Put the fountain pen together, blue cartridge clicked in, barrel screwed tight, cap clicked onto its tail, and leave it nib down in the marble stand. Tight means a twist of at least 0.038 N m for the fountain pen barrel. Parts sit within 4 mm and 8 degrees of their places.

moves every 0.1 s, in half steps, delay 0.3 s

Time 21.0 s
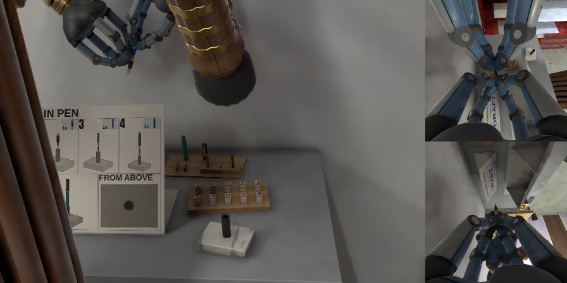C526 R451571538440580506434454441000t500490678i510500679m500510679r490500679e502564442 L441581540569571486536450421007t500513675i511494674m498486675r489500674e330559471

R506506497504502519500 L509490495502502516500
R509508495503502526500 L511492495504502522500
R511510493505502531500 L511494495505502529500t500496499i494504497m502508496r507500496
R511512493507502533500 L511494493507502533500
R511512493508502535500t500520487i470501478r533501475 L511494495507502533500
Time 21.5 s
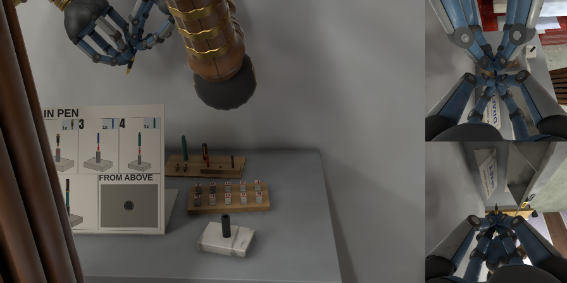C526 R452571538435575507436451441000t500490678i510500679m500510679r490500679e502566440 L442580539564576486538453420005t500512675i511496674m498487675r489500674e330557475

R511514493508502535500 L511494495507502533500t500497498
R509514495506504535500 L511496495507504533500e528446559
R507514495506504535500 L511496495507504533500e534446558
R507514495508502535500 L509496495507502533500e541450554
R507514495508502535500 L511498493507502533500e547452551
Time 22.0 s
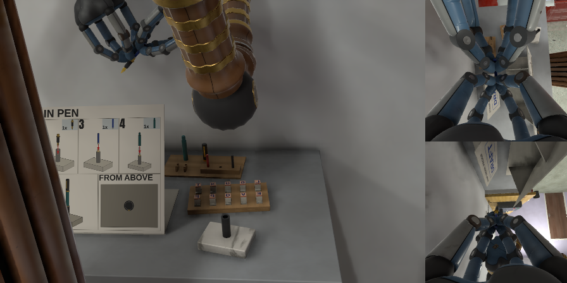C526 R455574537416553512452438438000t500490678i510500679m500510679r490500679e501571431 L443579539539591490548470418005t500512675i511496674m498487675r489500674e334546489

R505514494507502533500 L511498495507502533500e547438553
R502514496507502533500 L511498495507504533500e546424557
R500516496506504535500 L509498495507504533500e551420555
R500518496506504535500 L509500495507502533500e559422550
R500516496508502535500 L509500495507502533500e566424543
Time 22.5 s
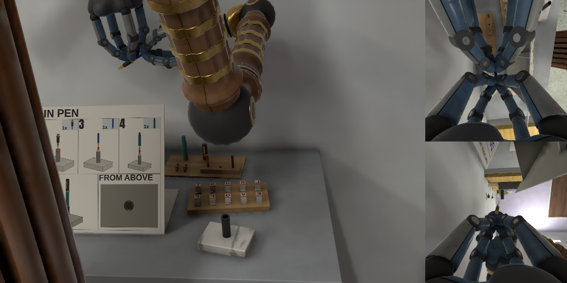C526 R457578537404524516471429435000t500490678i510500679m500510679r490500679e499574424 L444579539510599495552491415005t500512675i511496674m498487675r489500674e343531503

R498514496509502533500 L509500495507502533500e571428535
R498512496507504531500 L509500495507502529500e569430529
R498510498505504527500 L508500497506502525500e564436523
R496506498504502521500 L504498496504502519500e551454513
R496502498503502512500 L502500496503500512500e535468508
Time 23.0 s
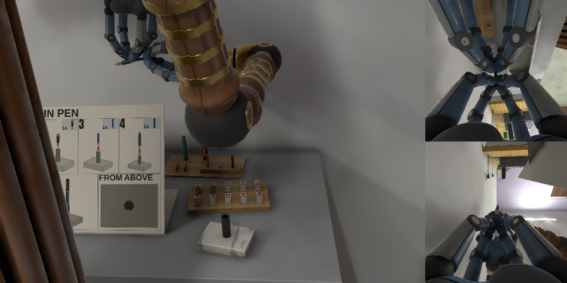C526 R457582536402493518492428431000t500490678i510500679m500510679r490500679e498575423 L445579539479598502550512414005t500512675i511496674m498487675r489500674e358511515

R494498497501500506500
hold
hold
R496496500 L498500498
hold
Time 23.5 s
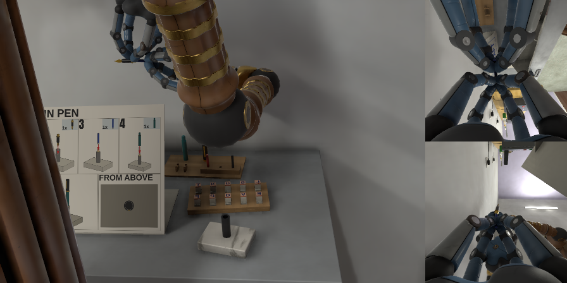C526 R458584536405478520502430429000t500490678i510500679m500510679r490500679e497574424 L446579539464593506546523414005t500512675i511496674m498487675r489500674e369499519

hold
R496496498502500502500 L498494498e500490502
R496498498502500504500 L496488498498500496500e493478505
R496500498501500508500 L492484497496500483500e465476506
R496502498501500510500 L488484499495498473500e438492502
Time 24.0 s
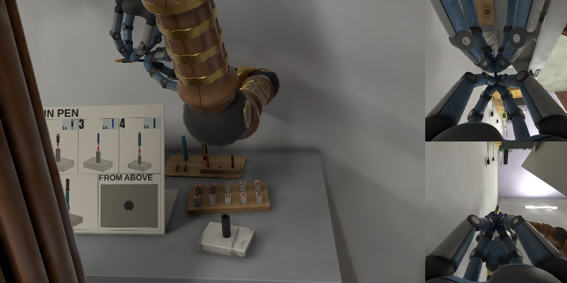C526 R458584536404478519502430429000t500490678i510500679m500510679r490500679e497574424 L446579539464593505546523414005t500512675i511496674m498487675r489500674e369499519

R494504499503500510500 L482486500493498469500e424508496
R494506499503502510500 L482488502493500469500t500495498i493502496m501508496r507499496
R496506498501502510500 L484490502493500469500
R500504496501500510500 L486490501493498469500t500505503i507501504m501494504r493499504
R500502498501500508500 L488490499493498471500t500501500i501501501m501500500r500499500
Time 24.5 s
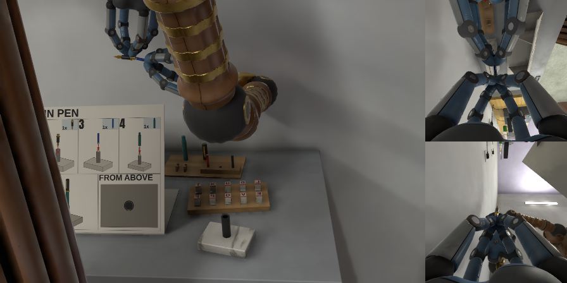C526 R457584536406470519507431428000t500490678i510500679m500510679r490500679e497573426 L445576539480598502550512414005t500512675i510499674m499488675r490501674e356496519

R500500498502500504500 L492492499494498477500t500505503i506500505m501495504r494499504
R500500496 L496496500497498488500i504500503
L498498498t500503502m500497502r496500503
hold
hold
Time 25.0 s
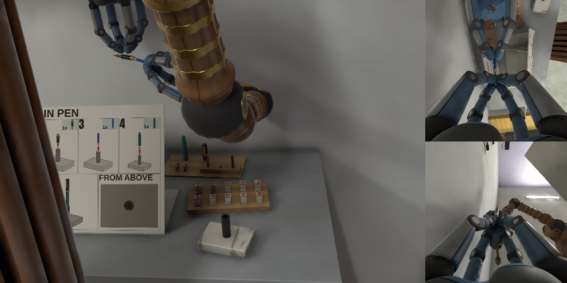C526 R457585536409463519512433427000t500490678i510500679m500510679r490500679e496572429 L442573539506600496551494414009t500514677i514500676m500486677r487500676e337503514

L494496497499500490500t500505500i505500500m500494500r494500500
R498498498 L488494497496498478500t500511500i511500500m500489500r489500500
L480494498495498469500i511500500m500489500r489500500e433540463
L476494498494498463500t500507500e428548452
L476492500494496461500e429556445
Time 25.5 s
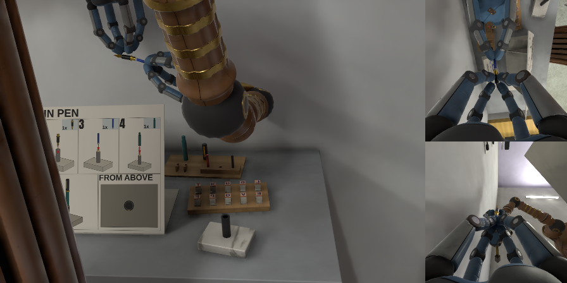C526 R457586536409463519512433427000t500490678i510500679m500510679r490500679e496572429 L442573539510599495551491415016t500518679i518500679m500482678r482500679e334505513

L480494498494496461500
L482496498494496461500
L486498499492496459500
L488502497492496459500
L492508497494498461500
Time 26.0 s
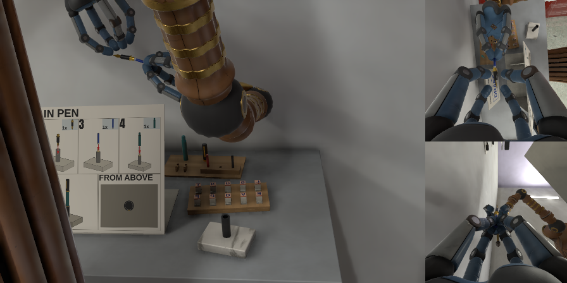C526 R457586536409463519512433427000t500490678i510500679m500510679r490500679e496572429 L437571539542590491547470417038t500529679i529500679m500472678r472500679e315519499

L496512496494498461500e495570433
L500516496494496461500e505570434
L506522497494496461500
L513526495494496461500
L515528495494496461500
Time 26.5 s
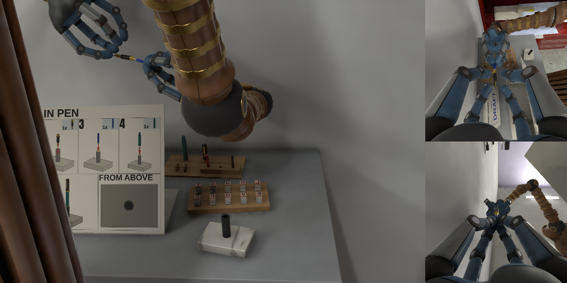C526 R457586536409463519512433427000t500490678i510500679m500510679r490500679e496572429 L435572539573567487534449421038t500529679i529500679m500471678r471500679e307539479

L515530495494496463500
L515526495493498467500
L513520495496498476500
L506510497499498488500
hold
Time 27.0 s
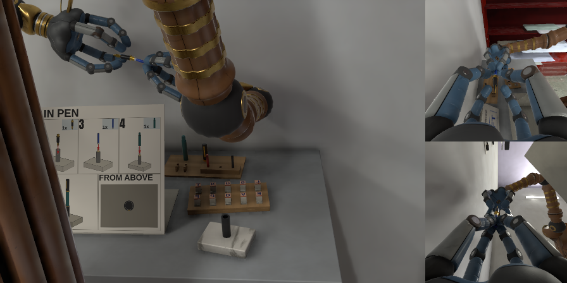C526 R457586536409463519512433427000t500490678i510500679m500510679r490500679e496572429 L438578539592536487515435425038t500529679i529500679m500471678r471500679e316559461

Rt500519487i470500478r533501474 L500498496500500500500
hold
Lt500497500i497500500m500502500r503500500
L502498498t500495500i495500500m500504500r505500500
L504500500t500495500i495500500r505500500
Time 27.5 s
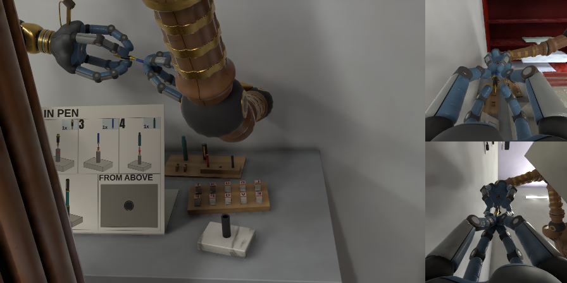C526 R457586536409463519512433427000t500490678i510500679m500510679r490500679e496572429 L440581539596524488508432427038t500529679i529500679m500471678r471500679e321564456

Lt500495500i494500500m500504500r506500500
Lt500495500i494500500m500504500r506500500
Lt500495500i494500500m500504500r506500500
Lt500495500i494500500m500505500r506500500
Lt500495500i494500500m500505500r506500500
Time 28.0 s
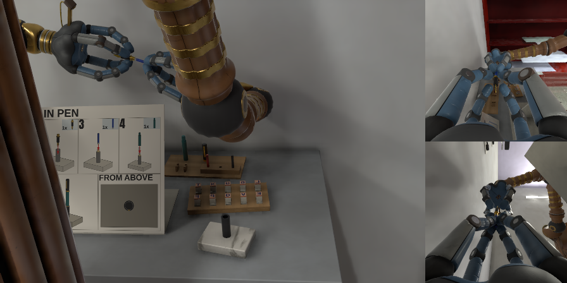C526 R457586536409463519512433427000t500490678i510500679m500510679r490500679e496572429 L440581539596524488508432427028t500523679i523500679m500476679r477500679e321564457

Lt500495500i494500499m500505500r506500499
Lt500495500i494500499m500505500r506500499
Lt500495500i498500499m500505500r506500499
Lt500500499m500505500r501500500
Lt500501499m500506500
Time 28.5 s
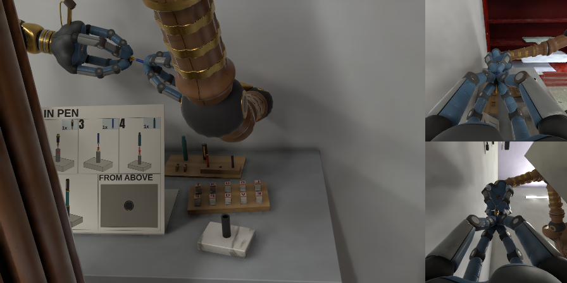C526 R457586536409463519512433427000t500490678i510500679m500510679r490500679e496572429 L440581539596524488508432427013t500515679i515500679m500482679r486500679e321564456

Lt500497499i497501499m500502499r503501499
Lt500492497i491500496m500506496r509500496
Lt500488495i486500493m500510493r514500493
R500496498500496498500 Lt500490495m500511493
R502494500500492496500
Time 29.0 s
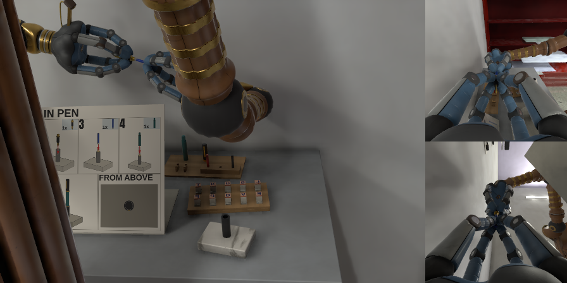C526 R457586536409463519512433427000t500490678i510500679m500510679r490500679e496572429 L440581539596524488508432427008t500514680i515500680m500486680r487500680e321564456

R500494502503492494500 Lm500512493r513501492
R496494502503494494500 Li487501492
R490492499 Lt500491495i486501492r514501492
R482492498 Lt500490494i484501491m500514492r515501491
R476492498 Lt500488493i483501490m500515491r517501490
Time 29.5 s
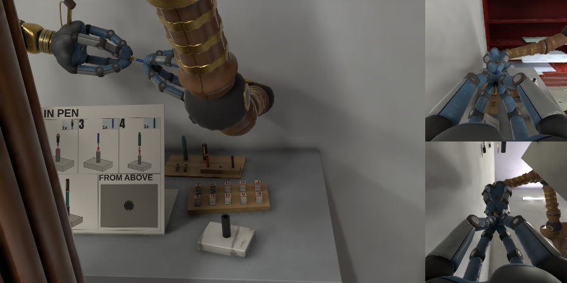C526 R457585537407466514513433427000t500490678i510500679m500510679r490500679e498571432 L440581539596524488508432427006t500512679i514499679m500487679r488499679e321564456

R474490499 Lm500516491
R474492499
R474492499500498500500t500521486i469500477r531500477
R476492500
hold
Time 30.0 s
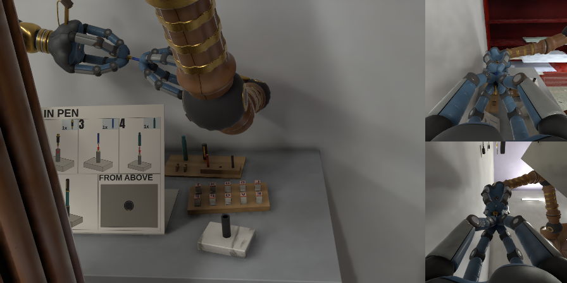C526 R454584538407467514513433427000t500490678i510500679m500510679r490500679e497571432 L438580540596524488508432427005t500512679i514499679m500487678r489499679e321564456

hold
R490496495
R505500494
R515502493
R521502494
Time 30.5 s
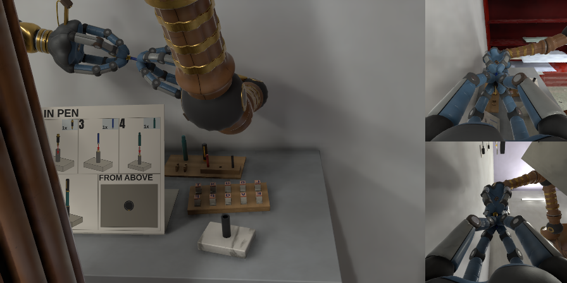C526 R453584538407467514513433427000t500491678i510500678m500510679r490500679e496571432 L438580540596524488508432427005t500512679i514499679m500487678r489499679e320564456

R523502494
R521502494 L500498498
hold
R510500497
hold
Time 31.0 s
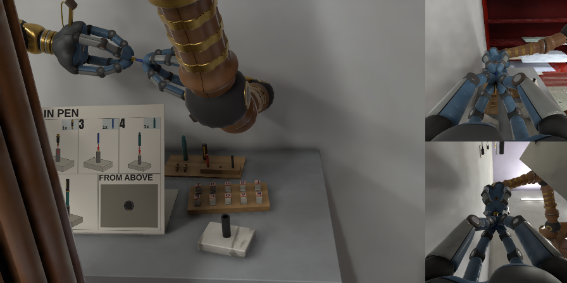C526 R457585537406467513514433427000t500490678i510500679m500510679r490500679e498570433 L441581539596524487507432427006t500512679i514499679m500487679r489499679e322564457

hold
R502498498t500516490i476500484m500476484r525500484
R498496498498500500500t500506497i491500495m500491495r509500495
Rt500499500i501500500m500501500r499500500
Rt500499500i501500500m500501500
R506500497502502502500t500498499i501500499m500501499r499500499
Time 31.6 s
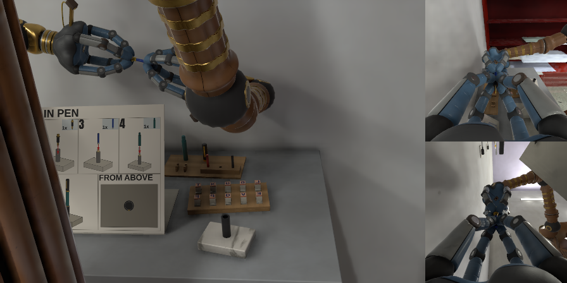C526 R457585537406467513514433427001t500490678i510500679m500510679r490500679e498570434 L441581539596524487508432427006t500512679i514499679m500487679r489499679e322564457

R510502497t500498499i502500499m500502499r498500499
R521504494t500495499i505500499m500506499r494500499
R531506493500500498500t500488500i513500499m500512499r487500499
R539514494499500488500i511500500m500511500r488500500 L500496496500500496500
R540524498498500476500t500493501i508500501r492500501 L496494496501500494500
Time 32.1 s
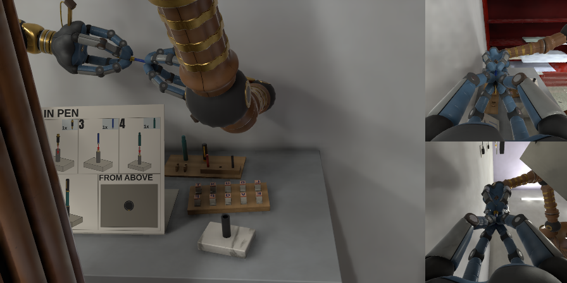C526 R458585537407467513514433427007t500486678i513500679m500513679r487500679e498570434 L440581539596524488508432427006t500512679i514499679m500487679r489499679e321564457

R530530503496500461500 L493492493499500490500e504502498
R517534508493500451500 L491490493497500486500
R511536509493500447500 L491488493496502483500
R509536509495500447500 L489488493496502481500
R507536509495500447500 L489488493496500481500
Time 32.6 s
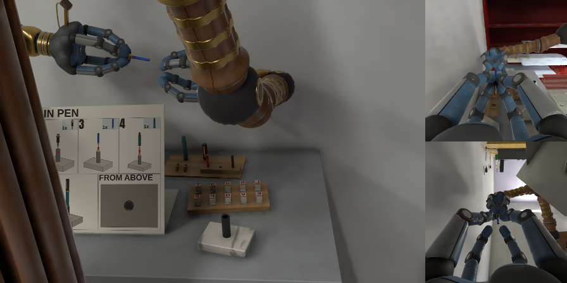C526 R467593537402488514498430429030t500475679i524500679m500525679r475500679e503569433 L439579539597518488504432427006t500512679i514499679m500487679r489499679e322565455

R507536511493502447500 L491488493496500483500
R507536511493502447500 L495492493497500488500
R507536511493502447500e508496505 L497496494499500492500
R507536511493500447500 L498496496
R507538511494500445500
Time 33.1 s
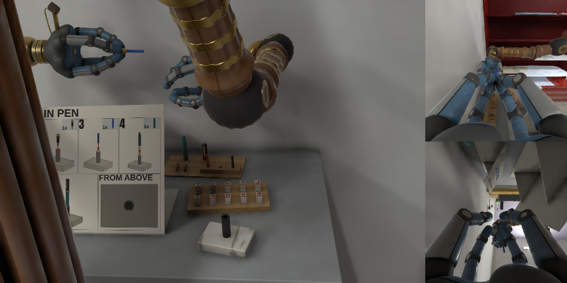C526 R469605541408537514464435433030t500475679i525500679m500525679r475500679e505570431 L436576538599502487492429430006t500512679i514499679m500487679r489499679e326569451

R503538510494500445500
R503538510495502447500
R501538512495502447500
R499540514493500447500
R496540516495500451500
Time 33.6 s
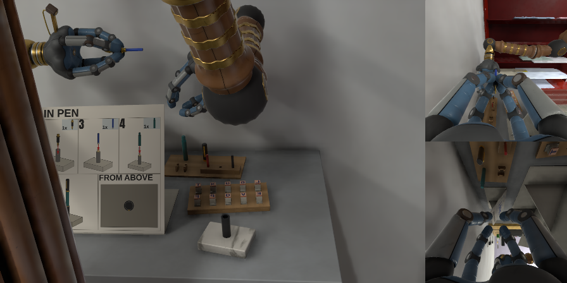C526 R472618544438578510435457437030t500475679i525500679m500525679r475500679e505569432 L436576538599500487491429430006t500512679i514499679m500487679r489499679e327570450

R494540517495502453500
R486542521495502455500
R479542526496500459500
R482534522497500468500
R487522513498500478500
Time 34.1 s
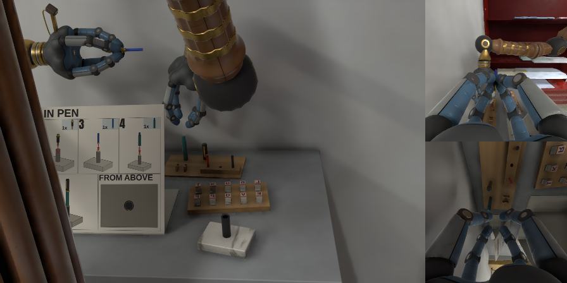C526 R473630549479598506421487440030t500475679i525500679m500525679r475500679e502566440 L436576538599500487491429430006t500512679i514499679m500487679r489499679e327570450

R494510503
hold
R502498496502500500500
hold
R500500498
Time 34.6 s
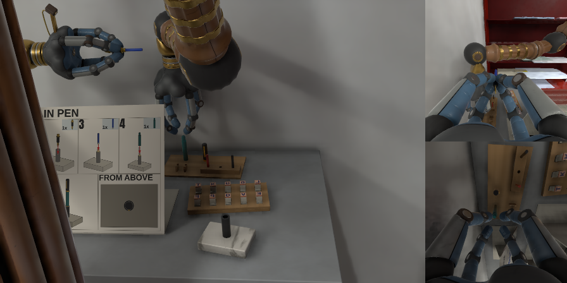C526 R470637554500600503420502440030t500475679i525500679m500525679r475500679e496560450 L436576538599500487490429430006t500512679i514499679m500487679r489499679e327570450

R500510500
R502520500
R504532500
R504542502
R502542500
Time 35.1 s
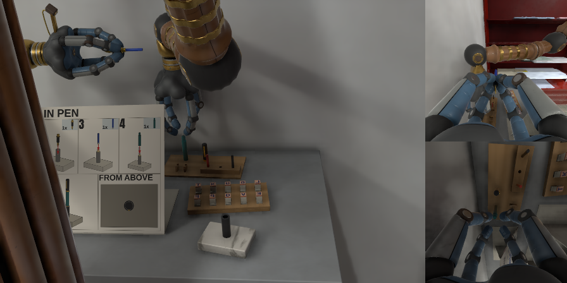C526 R470639554500600504420503440030t500475679i525500679m500525679r475500679e496560450 L436576538599500487491429430006t500512679i514499679m500487679r489499679e327570450

R500536498
R502528496
R502520496
R502510496
hold
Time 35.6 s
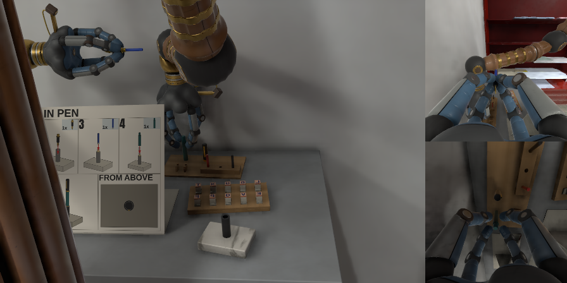C526 R470650555500600503420502440030t500475679i525500679m500525679r475500679e494558452 L436576538599500487491429430006t500512679i514499679m500487679r489499679e327570450

hold
R500498498500502500500t500503500i497500500m500498500r503500500
R500498498500504500500t500505500i495500500m500496500r506500500
Rt500505500m500496500
Rt500505500i495500500m500495500r506500499
R502498496500498500500t500505500i495500500m500495500r506500499
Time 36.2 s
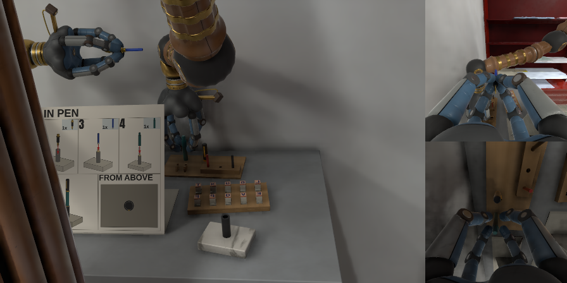C526 R470652555500600504420502440029t500476679i524500679m500525679r475500679e493558453 L436576538599500487491429430006t500512679i514499679m500487679r489499679e327570450

Rt500505500i495500500m500495500r506500500
Rt500505500i494500500m500495500r505500500
R500496498500498500500t500505500i494500500m500495500r505500500 L500498496496500500500
R500486496500496500500t500501500i499500500m500495500r501500500 L500498496480500502500
R502472496500494500500t500504497i494500496m500495497r506500496 L502498496463500506500
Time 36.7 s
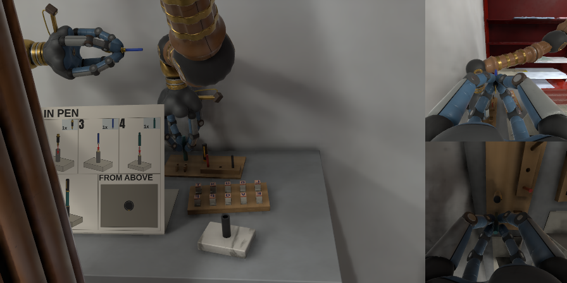C526 R470652555500600504420502440015t500484679i517500679m500518679r484500679e493558453 L436576538599500487491429430006t500512679i514499679m500487679r489499679e327570450

R502450498500492500500t500508495i487500492m500488493r513500492 L502498496455502507500e484486518
R502430496500490500500t500513492i481500488m500483488r519500488 L502498496453500505500
R503420492501488508500m500483489 L500498498453500505500
R505418486502488518500 L502498496453500507500e486488515
R510422481505488533500 L502498496453500507500
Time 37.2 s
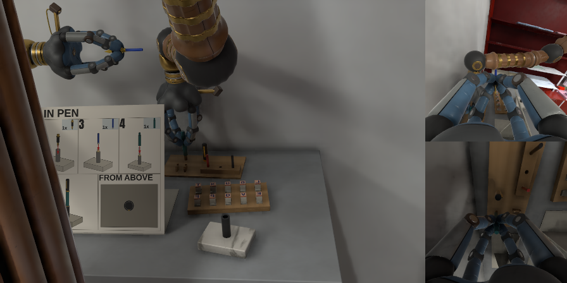C526 R470646555500600504422503437009t500486679i515500679m500515679r486500679e495559452 L436576537599500486493414449006t500512679i514499679m500487679r489499679e325568451

R511426475505488547500 L500498496455500505500
R513432471507486553500 L502498496455500505500
R513434471509486553500 L502498498453500507500e484486514
R513436471511488553500 L500500498453500507500
R511436471510488555500 L498498498453500505500
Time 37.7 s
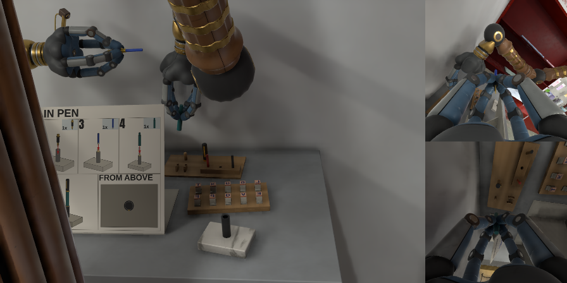C526 R471625552478597507431489428008t500487678i514500679m500514678r487500678e502564443 L436576537599499486498400492006t500512679i514499679m500487679r489499679e322566452

R509436471512488556500 L500498496455500505500
R511436471515490554500 L500498496455500507500e484484516
R511436471515492554500 L500498496453500507500
R509438471515492554500 L500498496453500507500
R509438473517492554500 L500498498455500507500
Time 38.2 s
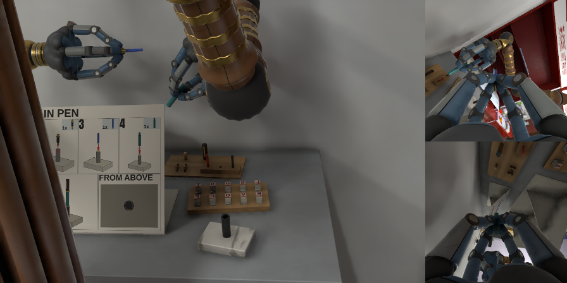C526 R472606545434574511451468419008t500487678i514500679m500514678r487500678e507568433 L436576538599499487504407536006t500512679i514499679m500487679r489499679e318564454

R509438473517492554500 L500498498457500506500e488484517
R507438471517494554500 L500498498474498503500
R503442472517496552500
R492454479516496542500 L500498496500500500500
R481468488515496530500
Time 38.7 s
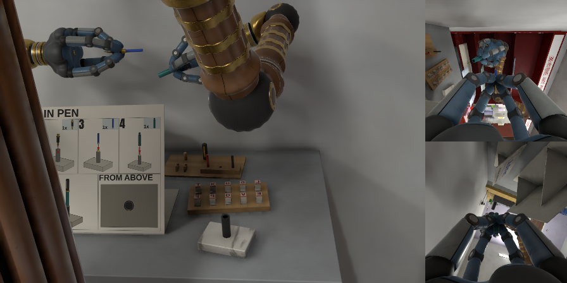C526 R473588538407533513474463411008t500487678i514500679m500514678r487500678e508570428 L436576538599500487510432573006t500512679i514499679m500487679r489499679e314560457

R474484495510498517500
R476494500507500507500
R484498498
hold
hold
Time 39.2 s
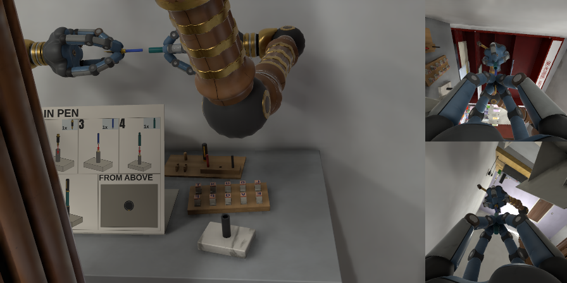C526 R470576534401500513488470405008t500487678i514500679m500514678r487500678e505572426 L436576538599500487510435575006t500512679i514499679m500487679r489499679e313560458

hold
R496498498500502500500
R490498497
R486498497
R484498498r517499490 L500498496
R482500500
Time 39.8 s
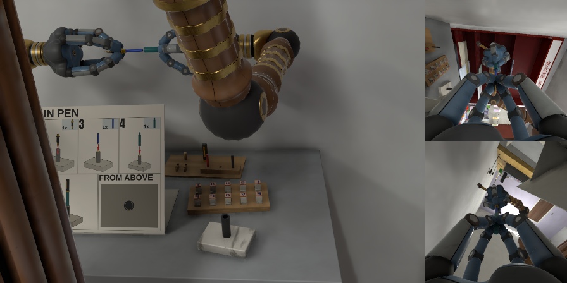C526 R467576534401499513487471405008t500487678i514500679m500514678r487500678e504573425 L436576538599500487510435575006t500512679i514499679m500487679r489499679e313560458

R480500500
R476498500500502502500
R474498499
R478498500
R482498500
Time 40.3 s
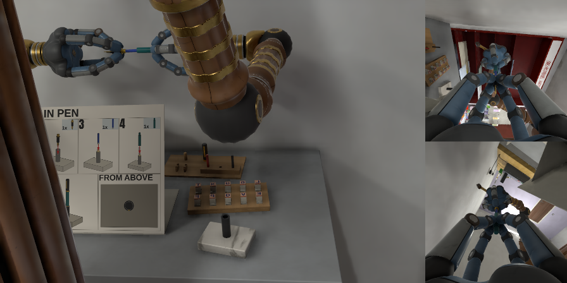C526 R463576534401499513487471405008t500487678i514500679m500514678r487500678e502573425 L436576538599500487510435575006t500512679i514499679m500487679r489499679e313560457

hold
R498498498
hold
hold
R498500496
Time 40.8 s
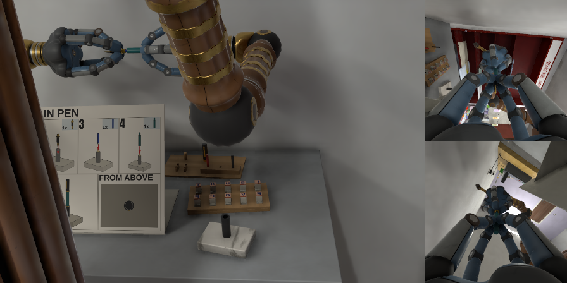C526 R457576535401499514487471405008t500487678i514500679m500514678r487500678e500574424 L436576538599500487510435575006t500512679i514499679m500487679r489499679e313560457

R494500495
R490498497500498498500
R490498499
R490498499500500500500
R488498499
hold
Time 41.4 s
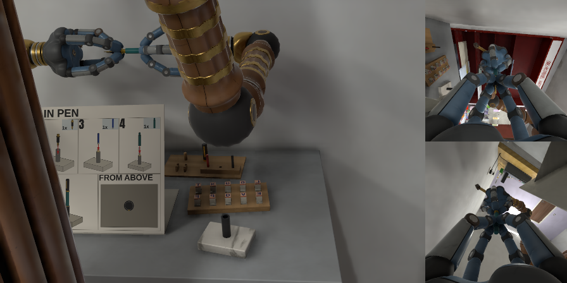C526 R456576535401499514487471405008t500487678i514500679m500514678r487500678e500574424 L436576538599500487510435575005t500512679i514499679m500487679r489499679e313560457

hold
hold
R501502494
R507504495
R506502499
R504496500
